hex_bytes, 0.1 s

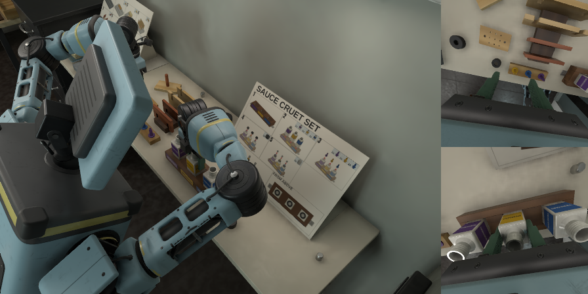R -71 821 696, 0 100 0, 63 0 -77, 46. L -298 727 983, 0 100 0, 63 0 -77, 62. Base. Camera 897, 1 73 68, 100 -1 0

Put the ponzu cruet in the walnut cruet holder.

7FF8008067FF807802705800800800800800800705800800800
